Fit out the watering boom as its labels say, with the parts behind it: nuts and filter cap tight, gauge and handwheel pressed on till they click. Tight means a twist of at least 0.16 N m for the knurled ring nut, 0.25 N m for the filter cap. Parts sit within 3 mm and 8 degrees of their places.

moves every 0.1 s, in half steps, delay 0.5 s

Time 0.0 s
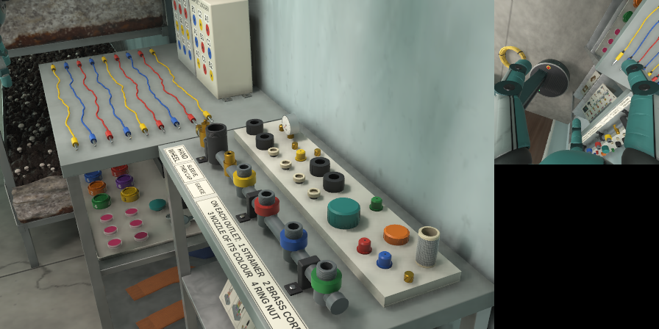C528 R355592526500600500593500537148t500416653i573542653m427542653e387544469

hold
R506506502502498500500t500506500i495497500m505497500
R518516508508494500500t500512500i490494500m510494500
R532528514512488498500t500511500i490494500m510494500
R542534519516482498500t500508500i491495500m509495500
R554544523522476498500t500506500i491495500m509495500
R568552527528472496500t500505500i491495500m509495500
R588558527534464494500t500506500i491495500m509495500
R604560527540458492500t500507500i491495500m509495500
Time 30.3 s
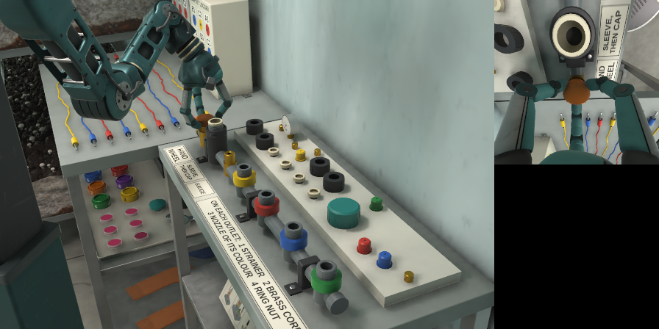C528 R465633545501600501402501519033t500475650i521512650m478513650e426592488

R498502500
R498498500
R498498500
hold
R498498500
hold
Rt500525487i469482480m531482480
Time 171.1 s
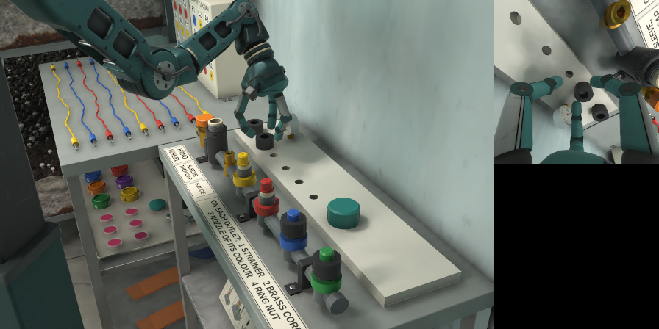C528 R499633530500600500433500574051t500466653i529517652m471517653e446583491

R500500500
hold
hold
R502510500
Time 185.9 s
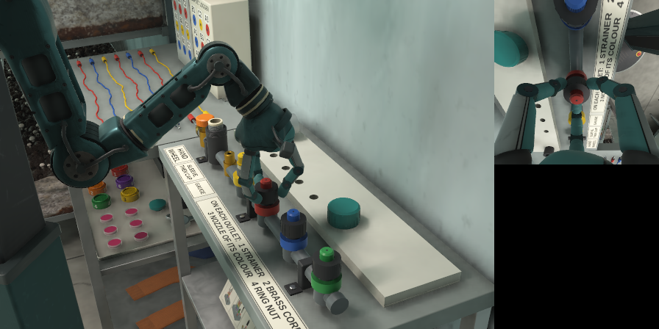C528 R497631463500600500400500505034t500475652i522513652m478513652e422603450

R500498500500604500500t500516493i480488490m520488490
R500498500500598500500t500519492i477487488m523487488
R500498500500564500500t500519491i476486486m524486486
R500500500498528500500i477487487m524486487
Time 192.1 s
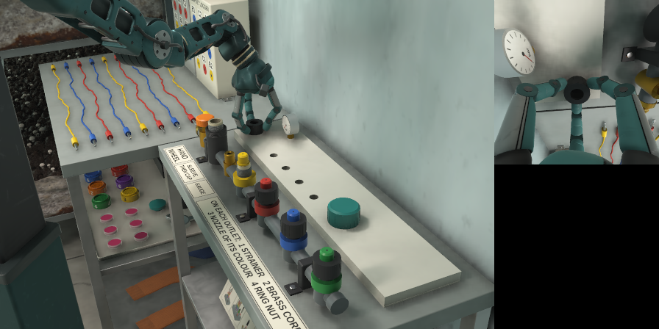C528 R493642557500600500403500525036t500474652i523513652m478513652e444574505

R495462442500488500500
R493460422500484500500
R493460408500480500500t500517492i478487488m521488489
R491462400498476500500t500519491i476486486m523487487
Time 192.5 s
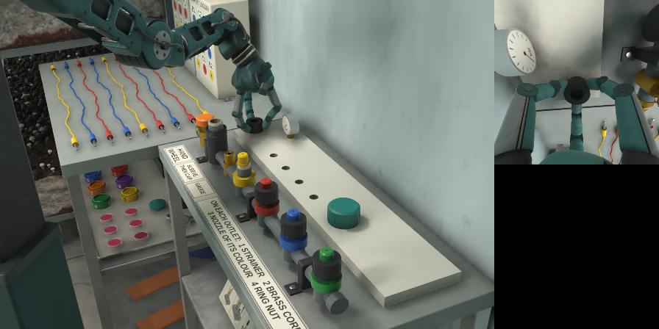C528 R493641557500600500403500524034t500475651i522513652m478513651e443574504

R491466394498474500500t500520491i475485485m524486486
R491468394500472502500i474485485
R491468394500472502500t500521490i474485484m525485485
R491470394500472500500
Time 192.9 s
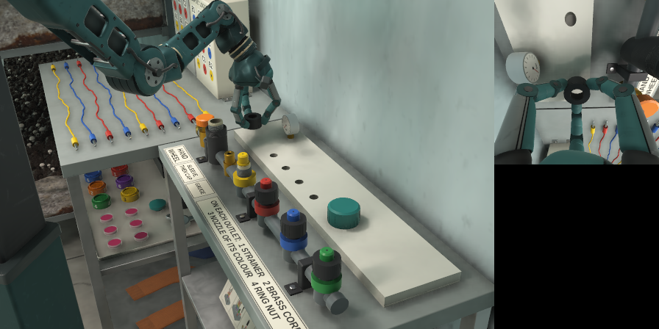C528 R492633544500600501401500515034t500475651i522513652m478512651e439588489

R491472396498474500500
R491474400498478500500
R493478410498482500500
R493486424500488500500
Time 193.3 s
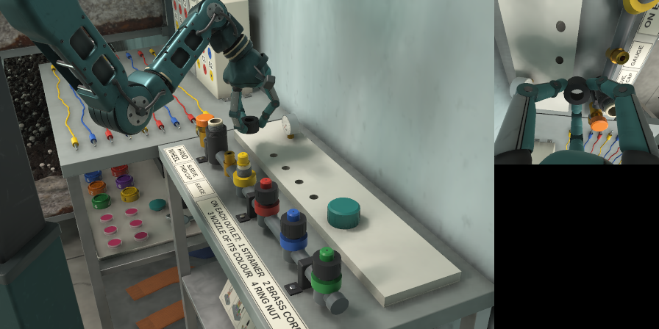C528 R490626522500600501400500496033t500475651i522513651m479512651e434597473

R495492442500492500500t500515493i480488489m519489490
R497496458t500514494i482489490m517490491
R498500472
R500504486t500515494i481488490m518489491
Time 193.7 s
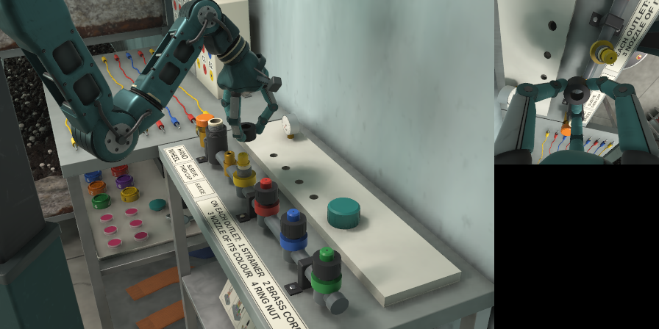C528 R488620501500600500402500479033t500475651i522513651m479512651e429601461

R500504494
hold
hold
hold
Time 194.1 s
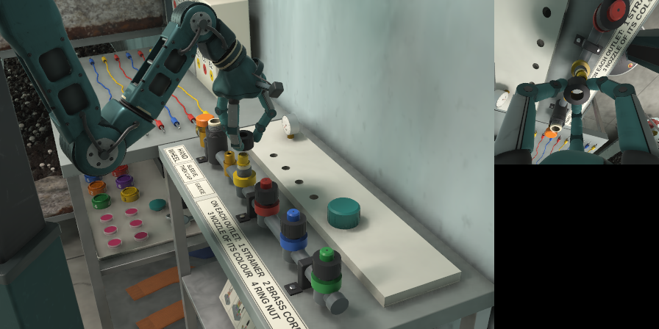C528 R487619490500600501404501474034t500475651i522513651m478512651e426602457

R500506502498510500500
R500512502498520500500
R498520502500518500500
R498524500
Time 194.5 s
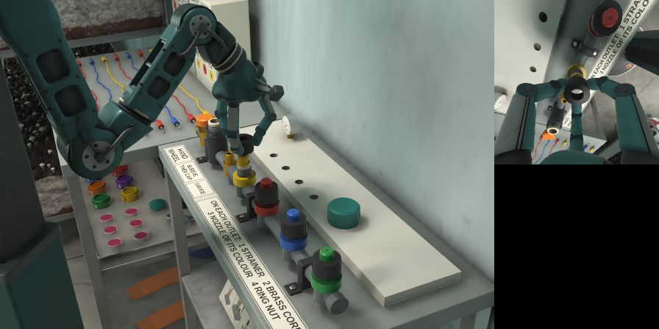C528 R487619488500600500404500474034t500475651i522513651m478512651e425602456

R500526500
R500524500
R500524500
R500524500
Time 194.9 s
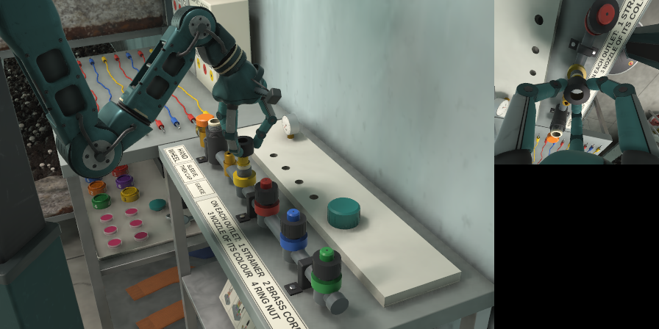C528 R487621488500600500401500483034t500475651i522513651m478512651e425602456

R500520500
R500512500500498500500
R500502500500492500500
R500494500500486500500t500517492i479486488m520488489
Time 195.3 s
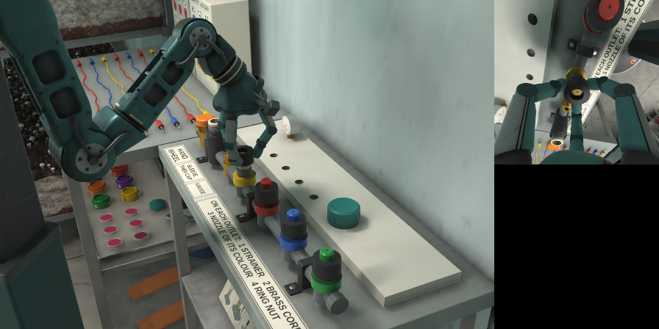C528 R487627488500600500401500484034t500475651i522513651m478512651e422603455

R500494500500484500500t500516493i480487489m518488490
R500496500500488500500i480487489m519488490
R498500500500498500500t500519492i477485487m522487488
R498504500500504500500t500521490i474484484m525485485
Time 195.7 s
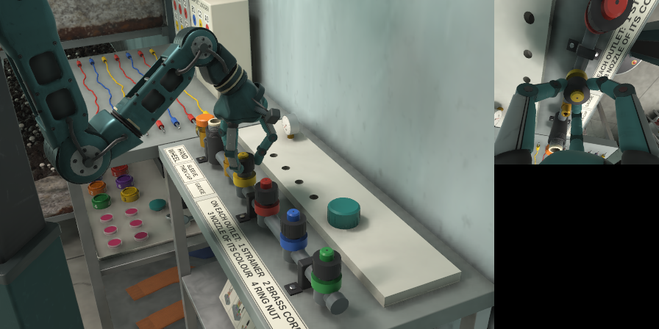C528 R487629488500600500402500482034t500475651i522513651m478512651e421603454

R494506500t500515494i481488490m518489491
R492504500i482488491m517489492
R494504504t500517492i479486488m520488489
R498504508t500520491i476485486m522486487
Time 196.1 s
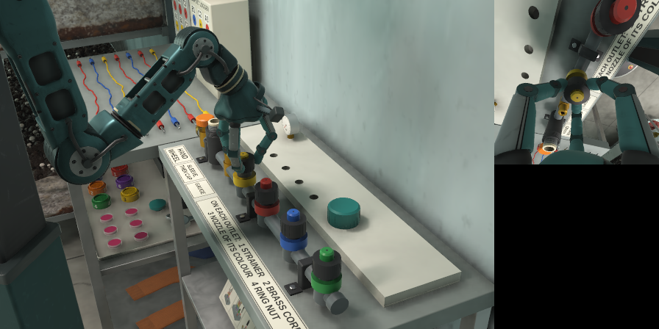C528 R487629488500600500403500475034t500475651i522513651m478512651e421603454

R502504506t500522489i474483484m525485485
R506504504i473483483m525484485
R506504500i473483483m525484485
R506504496t500522489i472482482m526484484
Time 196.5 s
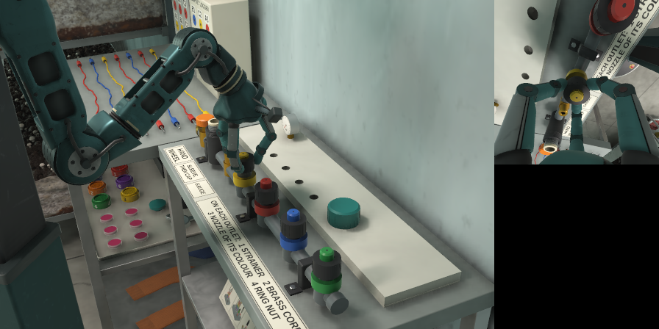C528 R487629489500600500403500476034t500475652i522513651m479512651e420603453

R500504492t500523489i471482482m527483483
R496504492i471482481m528483482
R492504496i471482481
R492504500500502500500i471482482m528483483
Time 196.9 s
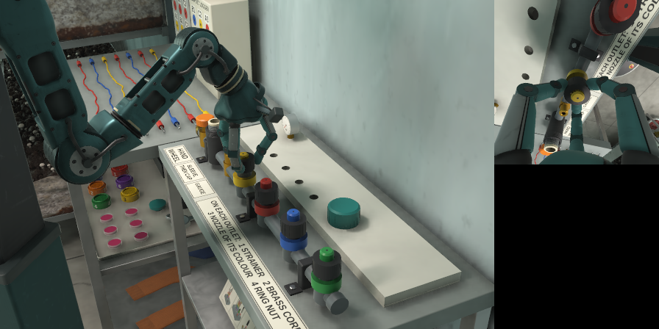C528 R487629489500600500403500476033t500476651i522513651m479512651e421603454

R496504502500506502500i472482482m527483483
R500504502500518502500i472482482m527483483
R500504500500548502500i472482482m527483483
R500504500500580500500i472482482m527483483
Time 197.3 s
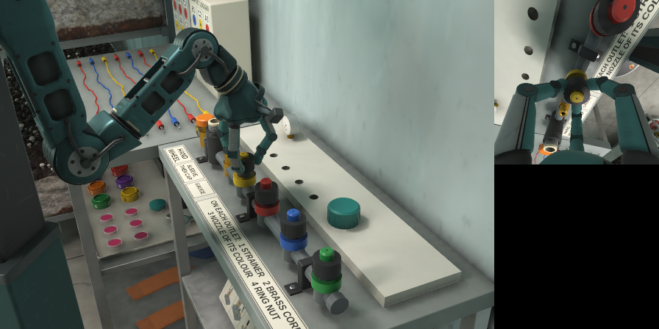C528 R487629488500600500403500476033t500475651i522513651m479512651e420603453

R500504500500598502500i472482483m527484484
R498504500498596502500i472482483m527484484
R498504500498562500500t500523489i472482483m527484484
R498504500498526500500i473482483m526484484
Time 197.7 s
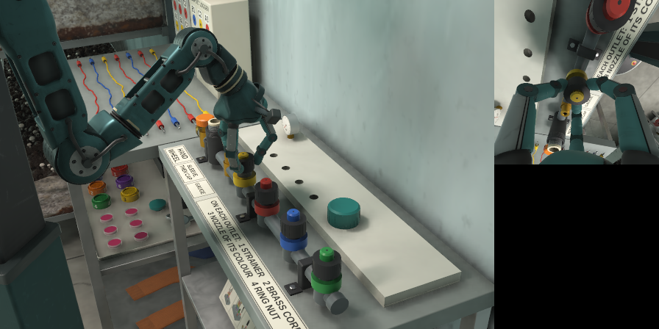C528 R487629488500600500400500492033t500476651i522513651m479512651e421603454

Ri473482483m526484484
Ri473482483m526484484
Rt500517492i479486488m520487489
R500502502t500506498i492495497m507495497
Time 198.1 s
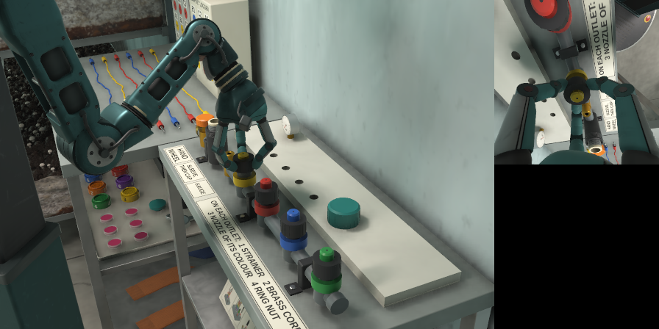C528 R487629488500600500413500549033t500476651i522513651m479512651e426602460

R502502502t500499500i500500501m499500500
R506502504t500499500i501500500
R510502506t500499500i501500500m499501500
R512500506t500498500i501500499m498501500
R514500512t500494500i503502499m495503500
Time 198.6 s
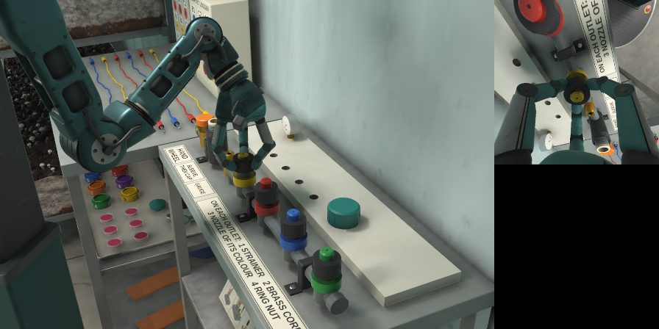C528 R487629488500600500414500551034t500475651i522513651m478512651e426602460

R512500534t500493501i503502500m494503501
R513500558i501501500m495503501
R539500562t500497501
R569502547t500498500i495497499
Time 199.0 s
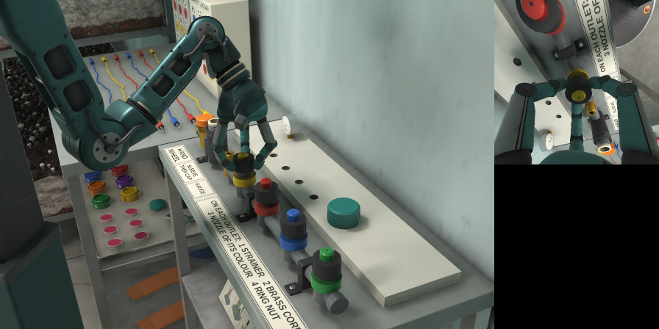C528 R488629489500600500414500551041t500473652i528516652m477513651e428601461

R578500491i493496499
R561500435i494496499m499501500
R505502412
R449504429i502501501
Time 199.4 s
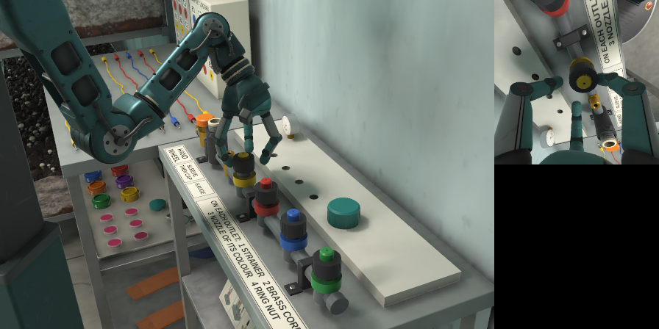C528 R492629498499600499414500551057t500466652i537521653m471517652e432599467

R422506475i504502501
R428504521i505503501
R455502557i505503501
R491502574
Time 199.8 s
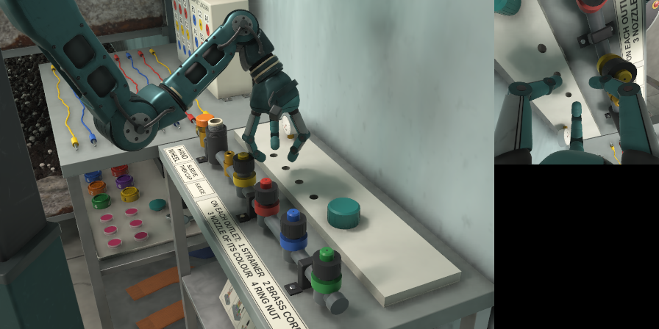C528 R503629493499600499414500551051t500465652i527516651m470517652e439597468

R537504568
R571502543i495497500
R578500485502500500500
R559498433i494496499
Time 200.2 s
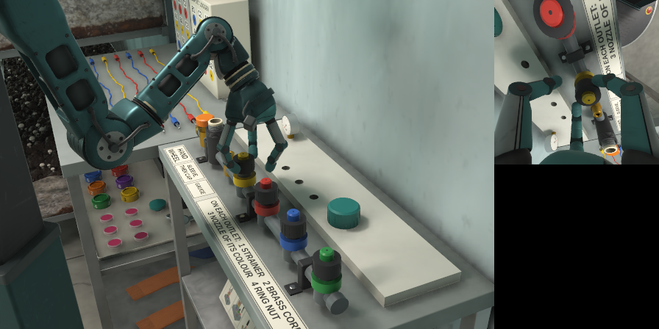C528 R490629491500600500414500551057t500465652i534520653m470518652e429601462

R503504412
R449508429
R424506473i504503501
R428504519i507504502
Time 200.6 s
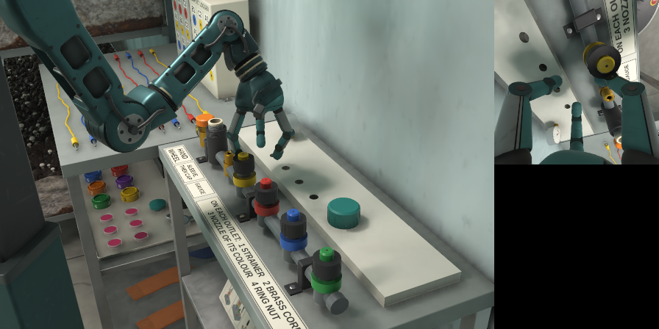C528 R500629500500600500414500551054t500465652i530518653m470518652e438597470

R453502557i506504502
R489502576
R537502570
R571502543i496497499
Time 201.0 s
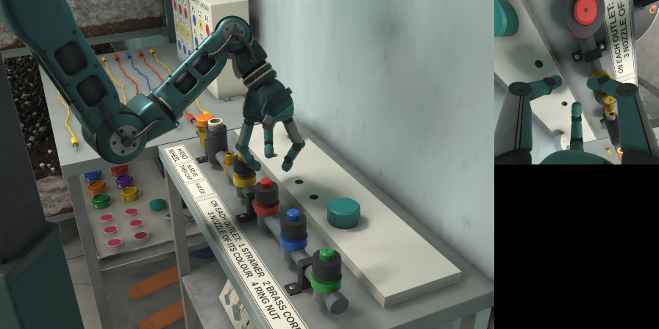C528 R496630486500600500414500551050t500465652i526515651m470518652e431600462

R576500485i495497498
R557500431
R501502412
R447506431i503502501
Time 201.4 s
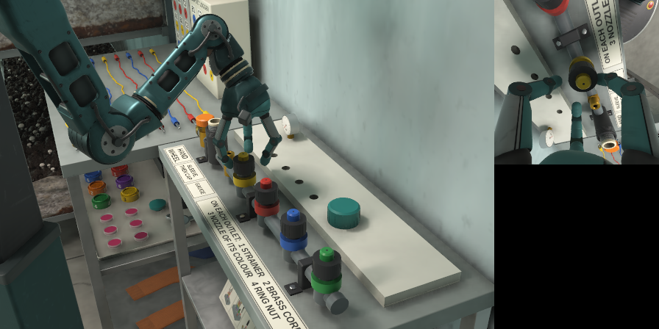C528 R492630499500600500414500551057t500465652i535520654m470518652e432599467

R424506475
R428504519i506504502
R451502557i506504502
R485504578
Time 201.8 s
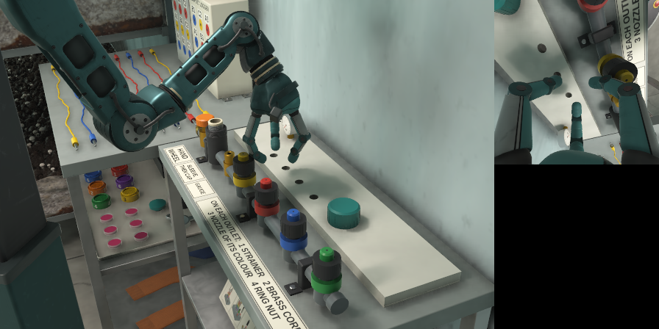C528 R503630493499600500414500551051t500465652i527515651m470518652e439597468

R531504572
R565502547i495497499
R574500485i496498499
R557500429
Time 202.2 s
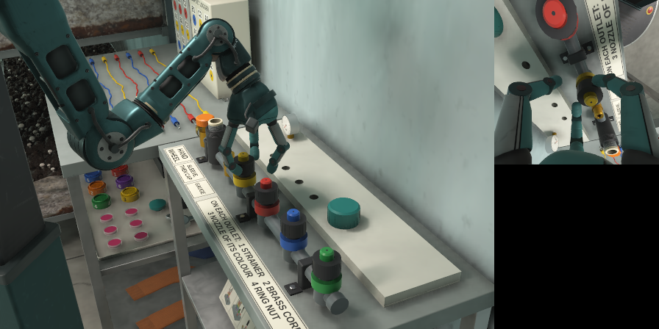C528 R490630490500600500414500550057t500465652i535520653m470518652e429601462

R505502398i501501500
R451506411i506503502
R418504463i506504502
R418498511
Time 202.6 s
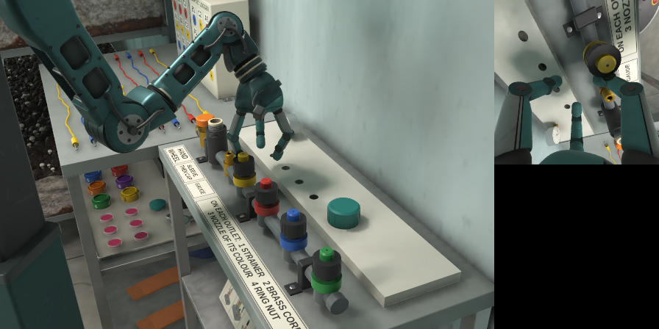C528 R500630501500600500414500551053t500465652i529517652m470518652e437597470

R444498527i501500500
R476502516
R496502504
hold
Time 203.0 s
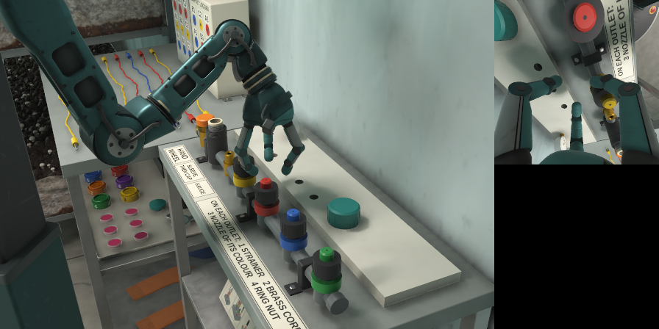C528 R495631485500600501414500551054t500465652i530517653m470518652e430601460

hold
hold
hold
hold
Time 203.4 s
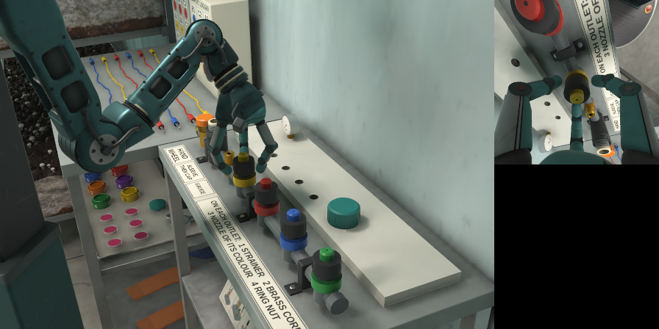C528 R487631489500600500414500551054t500465652i531518653m470518652e426602460

R500500500500468500500t500505500i495497499m504498500
R500500498500438500500t500510500m508495500
R498500498500422500500t500505500i495497500m504498500
R498500498500422500500t500505500i496498500m504498500
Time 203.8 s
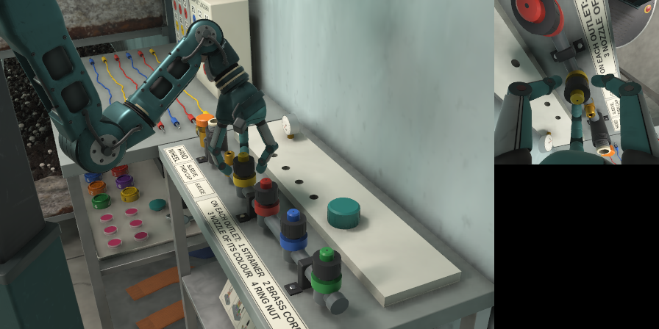C528 R487630488500600500414500551054t500465652i531518653m470518652e426602460

R500500500500420500500i496498500m503498500
R502500500502426500500t500503499i496498499m504498499
R500500500502458500500t500515493i482490491m518489491
R500500500500498498500t500524487i470483481m530483481
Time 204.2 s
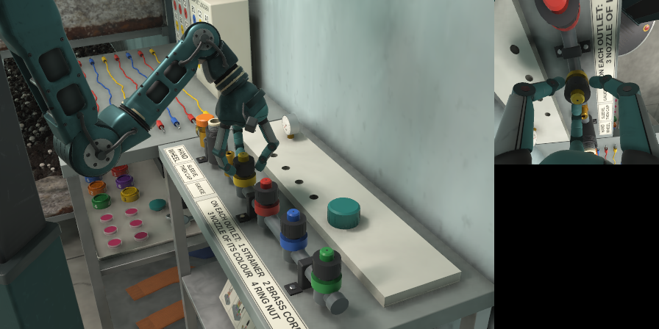C528 R487631488500600500402500518041t500472652i526515652m475514652e423603456

R500498500500546500500t500522489i473485484m527484483
R500498500500582500500t500523489i472484483m529483482
R500498500500600500500t500524488i471483481m530483480
R498498500500602500500
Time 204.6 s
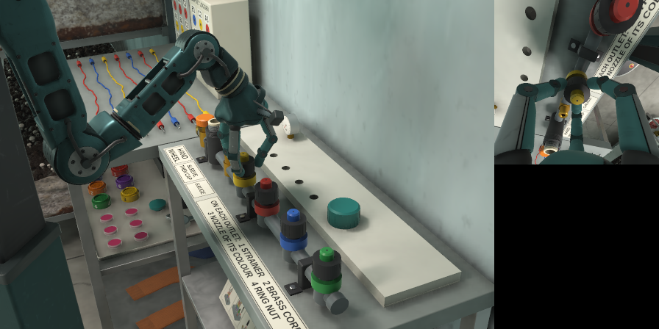C528 R487631488499600500404499472035t500475652i523513652m477513652e420603453

R500498500500604500500
R500498500498600500500
R498498504500566500500i469482480m532482479
R498498502500528500500i470483481m531482481
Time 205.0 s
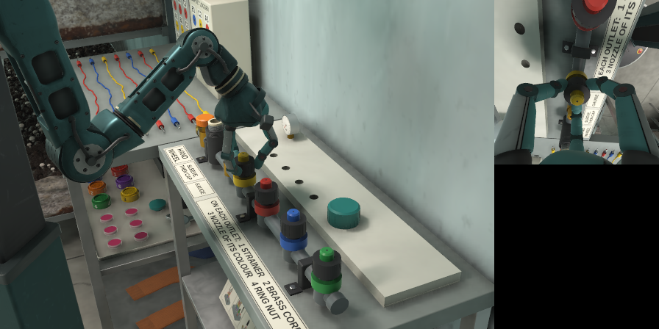C528 R487631488500600500402500519033t500476651i522513651m478513651e423603456

hold
Rt500523488m529483481
Rt500518492i476487487m523487487
Rt500506498i491495497m508495497
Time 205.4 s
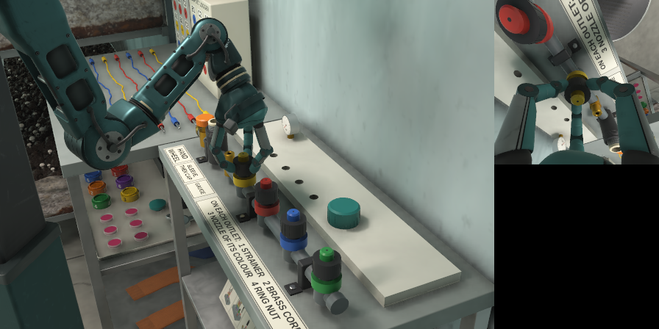C528 R487631488500600500430500572033t500476651i522513651m478512651e429601462

Rt500499500i501500500m499500500
Rt500499500
Rt500499500i501501500m499501500
Rt500499500i502501500m499501500
R500498500500500500500t500495500i505503500m495503500
R500490500500496500500t500486500i510506500m489506500
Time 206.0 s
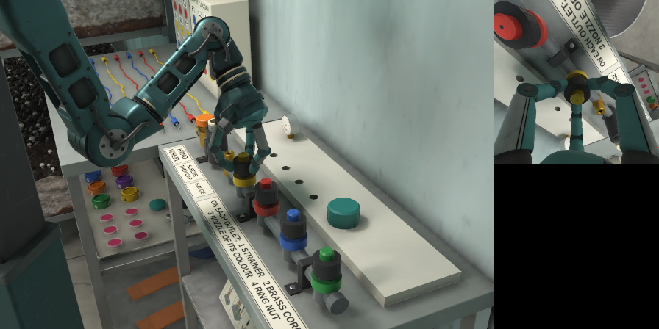C528 R487631488500600500431500573036t500474652i523513652m477513651e429601463

R502480498500492500500t500486501i510506501m489506501
R512470492500490500500
R528466482500490500500t500497500
R552472469500488500500i502501500m498501500
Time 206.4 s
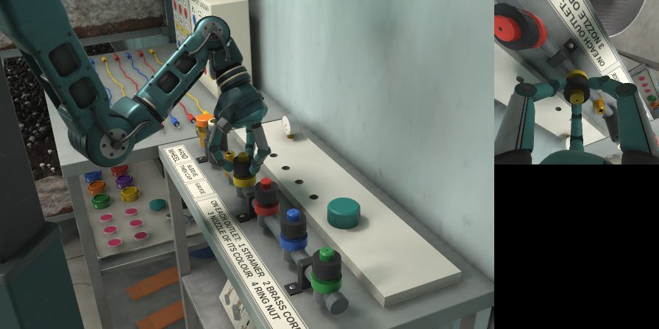C528 R487630488500600500432500574042t500471652i526515652m475514651e429601463

R573484455500482500500
R585494445500474500500
R587500443500466500500
R587506443500462498500
